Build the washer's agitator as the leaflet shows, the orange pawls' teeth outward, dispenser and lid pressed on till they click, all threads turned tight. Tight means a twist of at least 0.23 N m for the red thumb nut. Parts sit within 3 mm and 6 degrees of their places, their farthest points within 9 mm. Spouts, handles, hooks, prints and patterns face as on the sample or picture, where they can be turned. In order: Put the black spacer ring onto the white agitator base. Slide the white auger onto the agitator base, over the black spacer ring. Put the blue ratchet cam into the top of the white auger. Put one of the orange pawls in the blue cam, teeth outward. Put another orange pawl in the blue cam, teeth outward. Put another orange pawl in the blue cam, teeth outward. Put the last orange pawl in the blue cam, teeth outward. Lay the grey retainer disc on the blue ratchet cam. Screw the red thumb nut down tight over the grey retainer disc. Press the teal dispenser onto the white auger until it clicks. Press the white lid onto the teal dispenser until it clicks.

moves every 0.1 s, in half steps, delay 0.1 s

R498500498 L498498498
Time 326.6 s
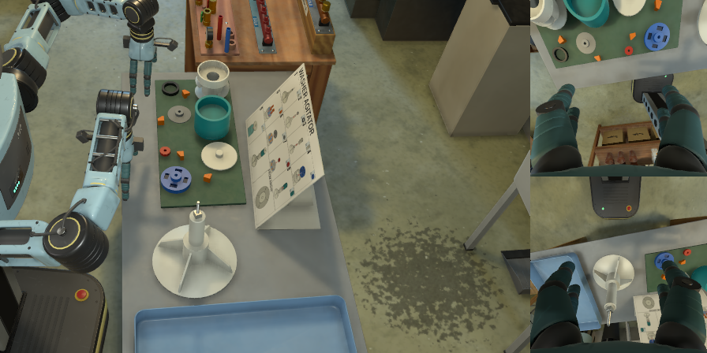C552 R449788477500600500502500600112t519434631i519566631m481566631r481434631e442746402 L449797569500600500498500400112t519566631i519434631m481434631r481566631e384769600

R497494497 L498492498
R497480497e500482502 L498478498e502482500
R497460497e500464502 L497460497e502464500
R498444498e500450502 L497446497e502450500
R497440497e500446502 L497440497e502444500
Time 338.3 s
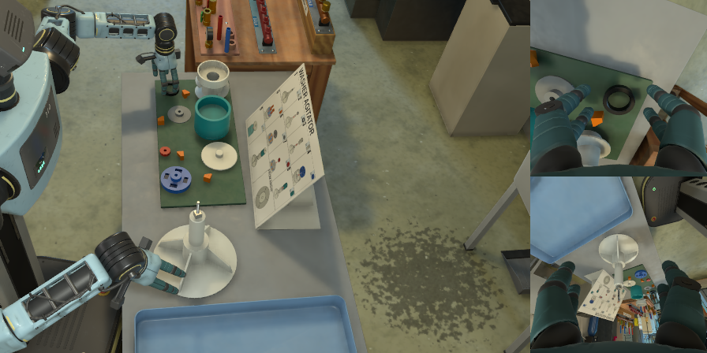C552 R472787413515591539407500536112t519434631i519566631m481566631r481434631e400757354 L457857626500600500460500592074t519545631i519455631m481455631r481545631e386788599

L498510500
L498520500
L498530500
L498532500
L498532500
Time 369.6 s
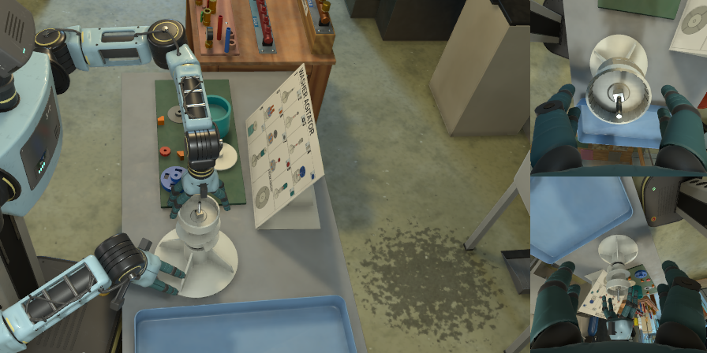C552 R472787413515591539407500536112t519434631i519566631m481566631r481434631e400757354 L494804473501600498596500526103t518559632i519440632m481440631r481562631e467744548

L464534616t500490500i500510500m500511500r500489500
L461560624t500488500i500511500m500512500r500489500e471524611
L459574626t500489500i500511500m500511500r500489500e463528608
L457584623504500503500t500489500i500511500m500511500r500489500e456528605
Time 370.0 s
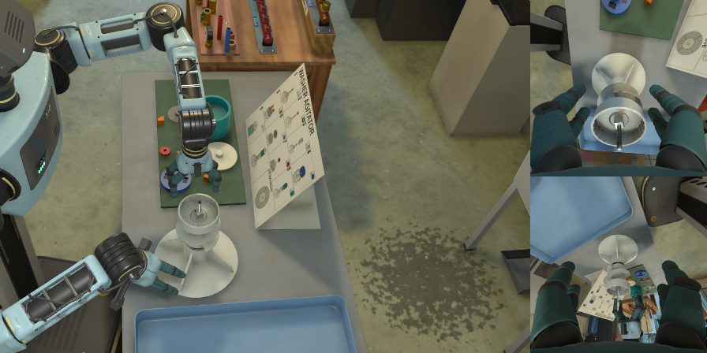C552 R472787413515591539407500536112t519434631i519566631m481566631r481434631e400757354 L489809490501600498596500526076t518545631i519452632m481454631r481549631e463747566

L458590619t500489500i500511500m500511500r500489500
L460594616t500489500i500511500m500511500r500489500
L463596612t500488500i500511500m500512500r500489500
L463600610t500488500i500512500m500512500r500488500
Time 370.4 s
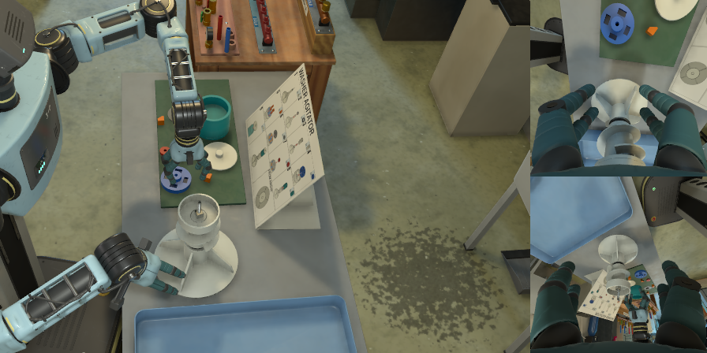C552 R472787413515591539407500536112t519434631i519566631m481566631r481434631e400757354 L483823509500600499596500526051t518531631i519464632m481466631r481536632e455753581

L464604606t500494500i500512500m500512500r500488500
L464608600t500495500i500506500m500506500r500493500
L468608591i500506500m500505500r500494500e450530546
L474596571t500496499i500504499m500504499r500496499
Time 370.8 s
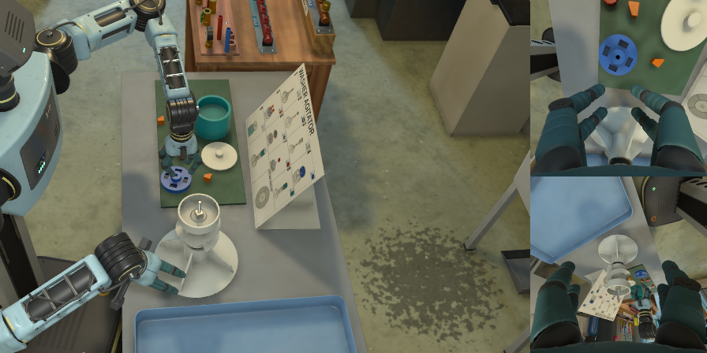C552 R472787413515591539407500536112t519434631i519566631m481566631r481434631e400757354 L477840526500600499596500526031t518522631i519475632m481477631r481525632e445760592

L481578550t500499500m500502500
L488552529502500498500
Lt500501500i500501500
Lr500499500
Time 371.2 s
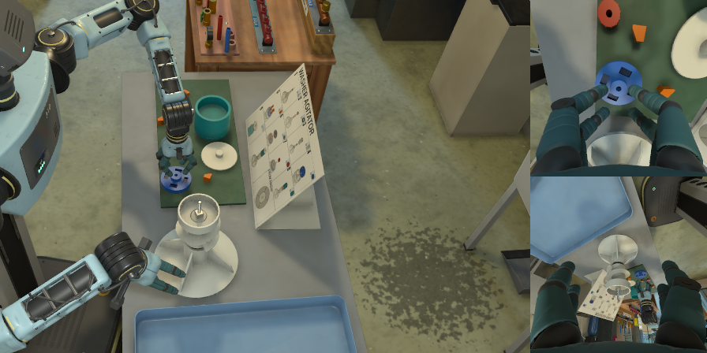C552 R472787413515591539407500536112t519434631i519566631m481566631r481434631e400757354 L475853534500600499596500526026t518521631i519479631m481479631r481522631e442762594

hold
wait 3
L500500498
hold
hold
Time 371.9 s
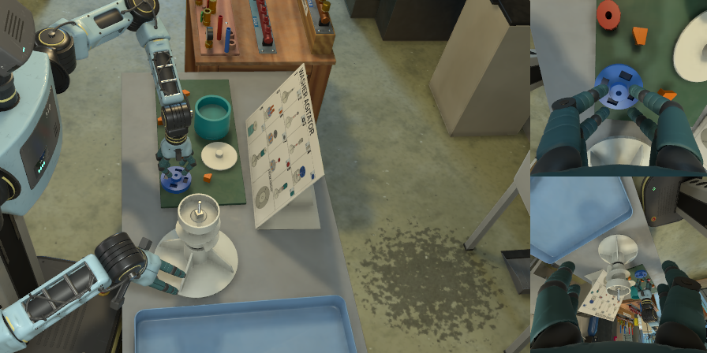C552 R472787413515591539407500536112t519434631i519566631m481566631r481434631e400757354 L475853534500600500596500526026t518521631i519479631m481479631r481521631e442762593

L500498500
hold
hold
L498510500
L498522500500502500500
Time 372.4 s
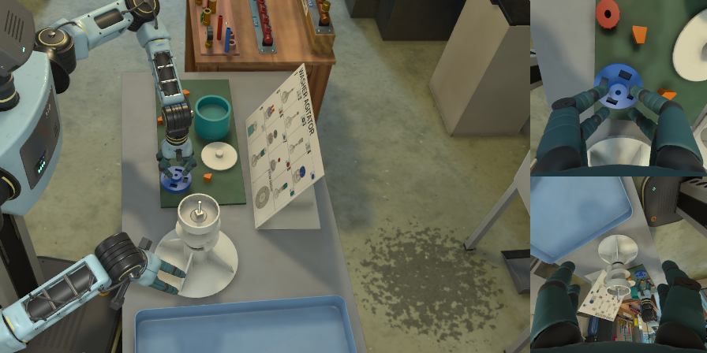C552 R472787413515591539407500536112t519434631i519566631m481566631r481434631e400757354 L475853534501600500596500526026t518521631i519479631m481479631r481521631e443763593

L498534502
L498536502
L496534501
L498528500500500500500
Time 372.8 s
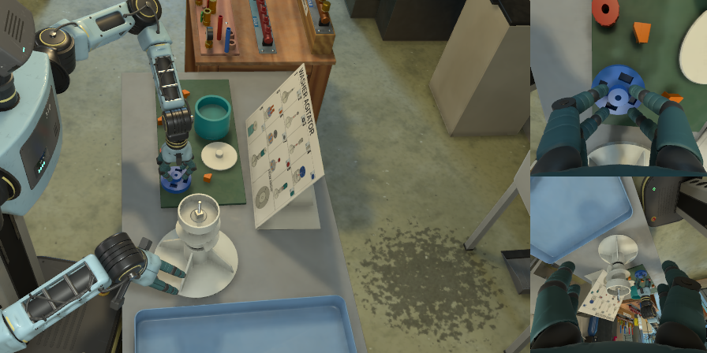C552 R472787413515591539407500536112t519434631i519566631m481566631r481434631e400757354 L475859534500600500597500526026t518521631i519479631m481479631r481521631e444765592

L496520499
hold
L498504502
Lt500494500i500506500m500506500r500495500
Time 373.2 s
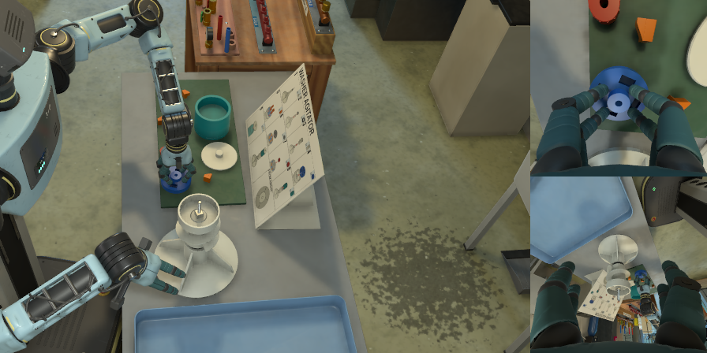C552 R472787413515591539407500536112t519434631i519566631m481566631r481434631e400757354 L475862534500600500597500525026t518521631i519479631m481479631r481521631e445766591

Lt500490500i500510500r500489500
Lt500495500i500505500m500506500
Lt500495500i500505500m500506500r500496500
Lt500499499i500502499m500502499
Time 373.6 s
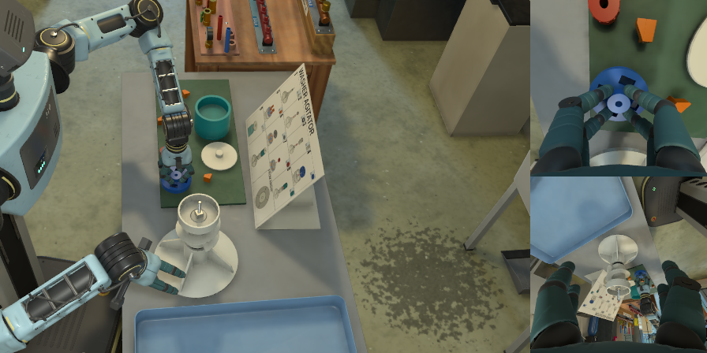C552 R472787413515591539407500536112t519434631i519566631m481566631r481434631e400757354 L475862534500600500597500525012t518514631i519486631m481485631r481512631e445766591

Lt500495498i500507497m500507497r500495497
Lt500493497i500510496m500510496r500491496
Lt500496499i500506498m500505498r500495498
Lt500496499i500506498m500505498r500495498
Lt500496499i500507498m500506498r500494498
Lt500495498i500508497m500507497r500493497
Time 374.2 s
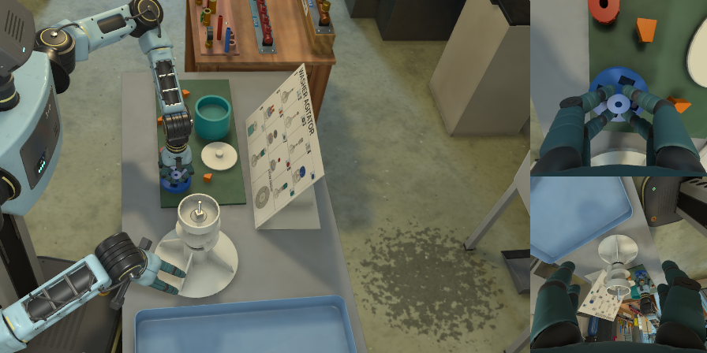C552 R472787413515591539407500536112t519434631i519566631m481566631r481434631e400757354 L475862534500600500597500525006t519511630i519489630m481489630r481511630e445766591

hold
hold
L498480500
L498458500500498500500
L501422494500494500500
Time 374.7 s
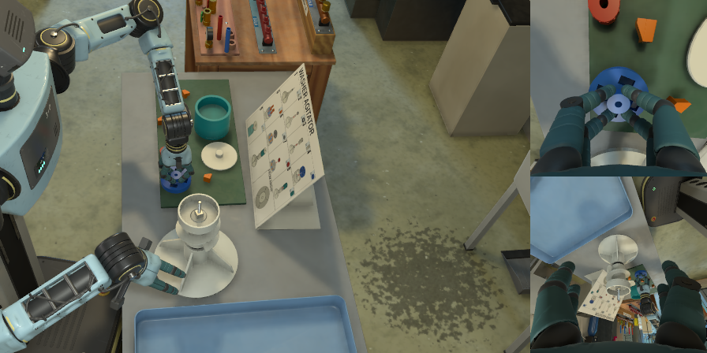C552 R472787413515591539407500536112t519434631i519566631m481566631r481434631e400757354 L475860534500600500597500526006t519511630i519489630m481489630r481511630e444765592

L504392488500488500500
L505370476500482500500e493456509
L509360465500478500500t500494498i500510496m500509497r500491497
L513358451500476500500t500493497i500512495m500510496r500490496
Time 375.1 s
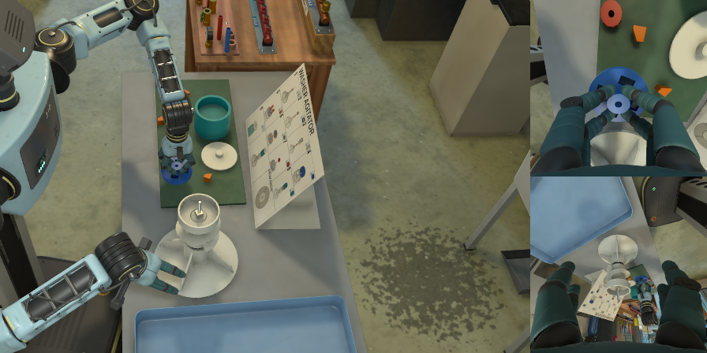C552 R472787413515591539407500536112t519434631i519566631m481566631r481434631e400757354 L475844532500600500595500532006t519511630i519489630m481489630r481511630e442759594

L516360442500476502500r500489496
L519364430500476502500t500493497
L522370422500476502500m500511495e552444444
L526376413500476500500e557444433
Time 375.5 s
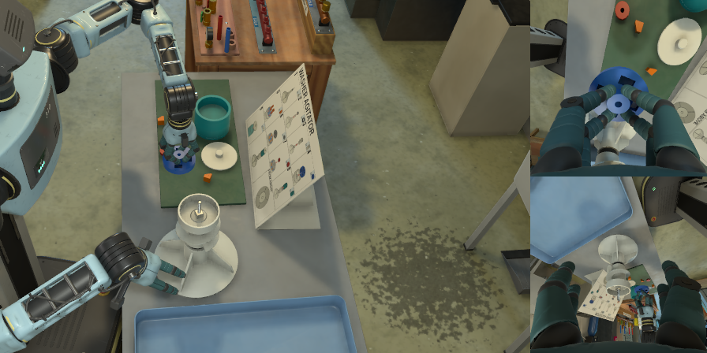C552 R472787413515591539407500536112t519434631i519566631m481566631r481434631e400757354 L478822522500600500590500545005t519510630i519489630m481489630r481510630e447752589

L527380407500476500500e556442425
L528388399500476500500
L528394393500476500500
L531402387500478500500
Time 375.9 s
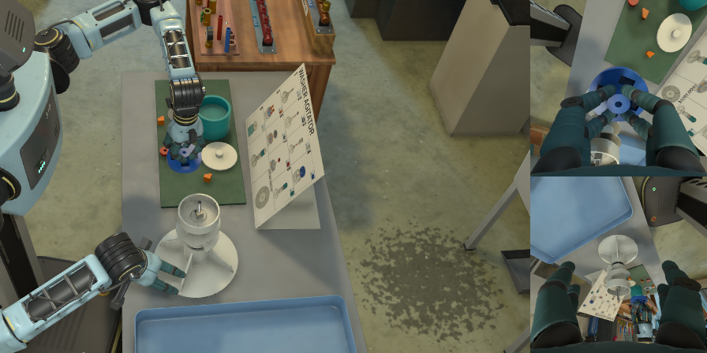C552 R472787413515591539407500536112t519434631i519566631m481566631r481434631e400757354 L483803507500600500583500556005t519510630i519489630m481489630r481510630e457743576

L534410383500478500500
L536422378498476500500e536458378
L537436374498476498500
L534462377498478498500
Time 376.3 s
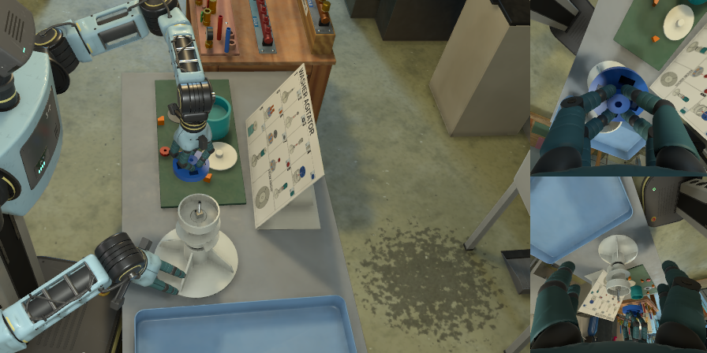C552 R472787413515591539407500536112t519434631i519566631m481566631r481434631e400757354 L489789488499600501575500566005t519510630i519489630m481489630r481510630e463736557

L531490389498480498500
L523520420498484498500
L515536451498488498500
L507534479498492498500
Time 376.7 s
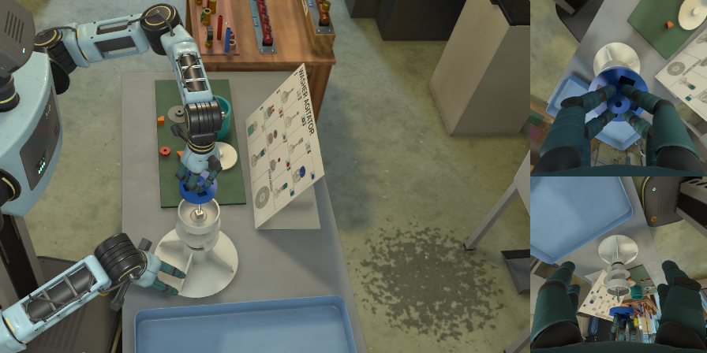C552 R472787413515591539407500536112t519434631i519566631m481566631r481434631e400757354 L494787471499600501567500574005t519510630i519489630m481489630r481510630e466736541

L503520494
hold
hold
hold
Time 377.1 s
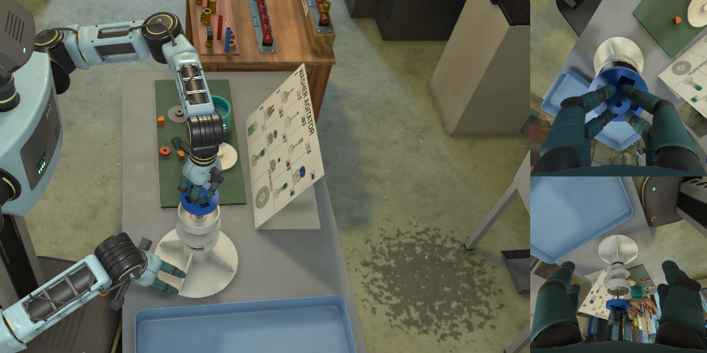C552 R472787413515591539407500536112t519434631i519566631m481566631r481434631e400757354 L495791469500600500565500576005t519510630i519489630m481489630r481510630e466738540

hold
hold
L497498506
hold
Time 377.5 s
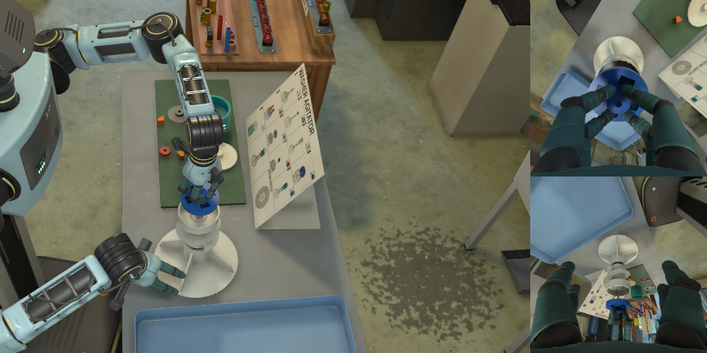C552 R472787413515591539407500536112t519434631i519566631m481566631r481434631e400757354 L495791469500600500565500576005t519510630i519489630m481489630r481510630e466738540

L497498506
hold
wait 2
L498508502
L498514502
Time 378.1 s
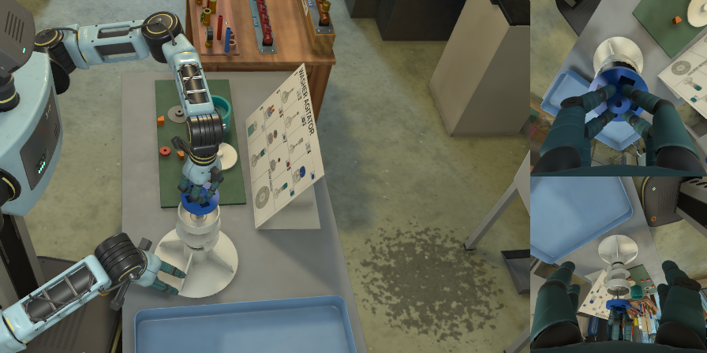C552 R472787413515591539407500536112t519434631i519566631m481566631r481434631e400757354 L495791469500600500565500576005t519510630i519489630m481489630r481510630e466738540

L498520502e500502498
L498522502
L497524504
L497528504
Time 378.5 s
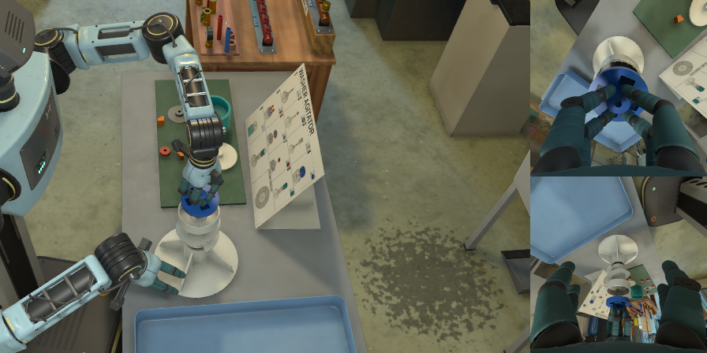C552 R472787413515591539407500536112t519434631i519566631m481566631r481434631e400757354 L495794469500600500565500576005t519510630i519489630m481489630r481510630e466738540

L497542504i501512494m501510495r501489495
L497554504
L497554504
L498544502
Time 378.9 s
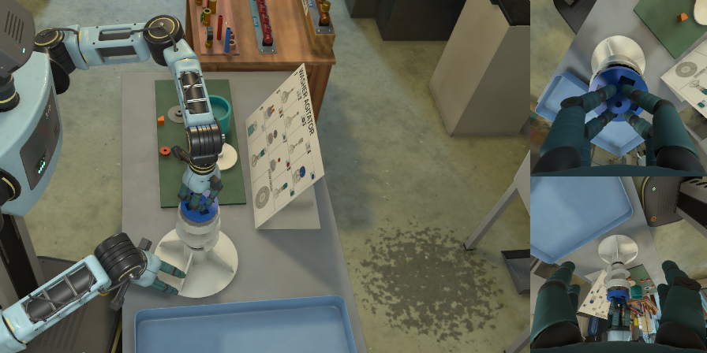C552 R472787413515591539407500536112t519434631i519566631m481566631r481434631e400757354 L495801469500600500565500576005t519510630i519490630m481489630r481510630e467742541

L498534502
L498528502
L497518504
L497510504
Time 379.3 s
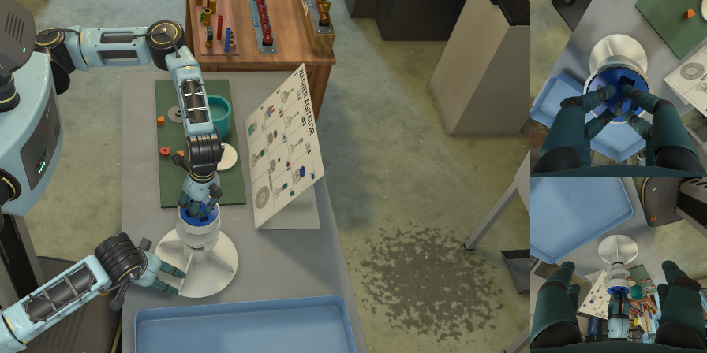C552 R472787413515591539407500536112t519434631i519566631m481566631r481434631e400757354 L495807469500600500565500576005t519510630i519490630m481489630r481510630e468745541

hold
hold
Lt499495498i501509496m501508497r501492496
Lt500498499i500503499m500503499r500497499
Lt500501500i500499500m500499500r500501500
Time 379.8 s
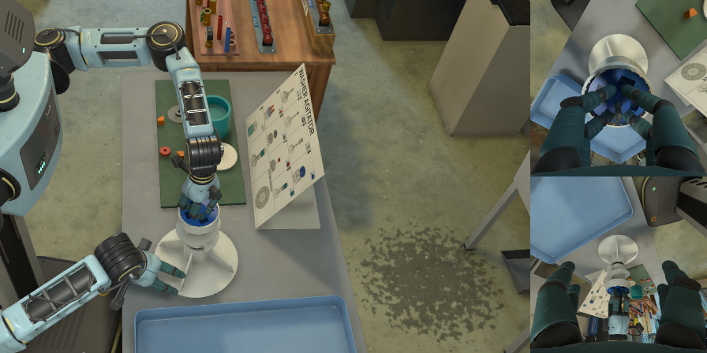C552 R472787413515591539407500536112t519434631i519566631m481566631r481434631e400757354 L495808469500600500565500576007t519511630i519488630m481488630r481511630e468745541

Lt500503500i500497500m500497500r500503500
Lt500505500i500495500m500495500r500505500
Lt500515500i500485500m500485500r500515500
Lt500514501i500483501m500485501r500516501
Lt500510501m500485501r500514501
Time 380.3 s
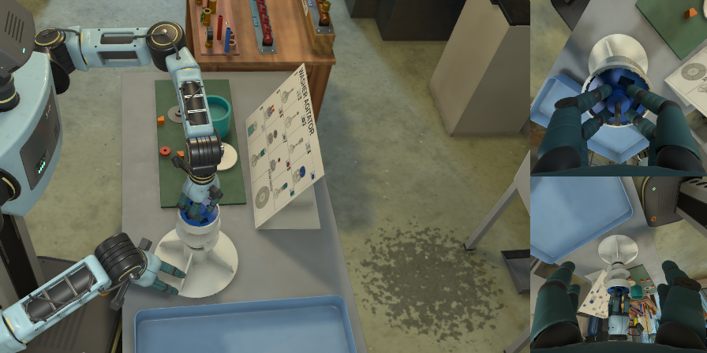C552 R472787413515591539407500536112t519434631i519566631m481566631r481434631e400757354 L495808469500600500565500576030t519523630i519477630m481478630r481522630e468745541

Lt500503501m500489501r500509501
Li500495500m500491500
L498498502i500500501m500494500
L497484504t500499500i500502500m500501500r500498500
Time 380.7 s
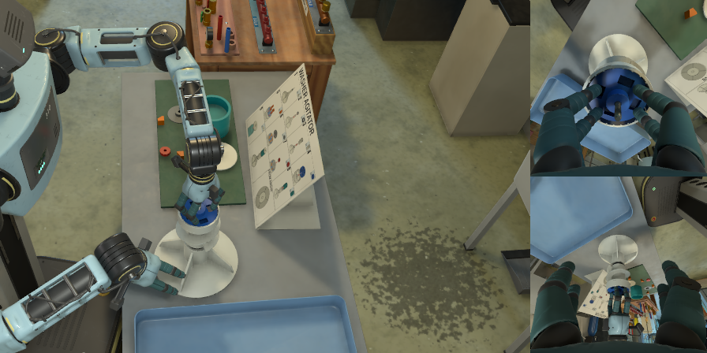C552 R472787413515591539407500536112t519434631i519566631m481566631r481434631e400757354 L495808469500600500565500576041t519526631i519470631m481467631r481530631e468745541

L497466506t500494499i500509499m500511499r500491499
L495442522500494500500t500491497i500514496m500517497r500485496e494472515
L492430543500488500500t500490497i500516496m500518496r500484496e489462537
L489434579500482500500t500502501i500500501m500499501r500500501e485466571
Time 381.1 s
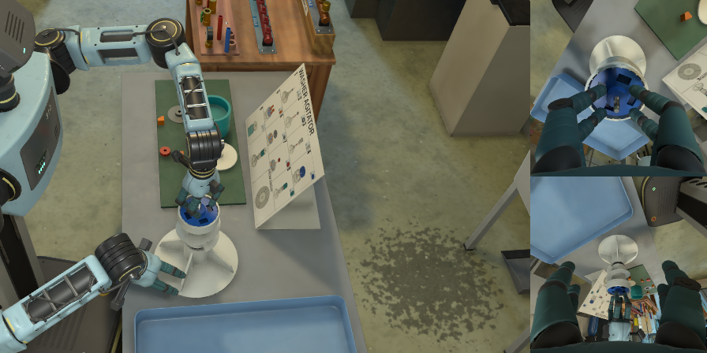C552 R472787413515591539407500536112t519434631i519566631m481566631r481434631e400757354 L495801472500600500563500577021t519518629i519481629m481481629r481518629e467741543

L486450609500476500500t500506502i500494502m500495502r500507502e477474600
L484472633500474500500t500507502e470488619
L483492643500472502500m500497501r500505501e461498626
L481508647500470502500i500498501e453508625
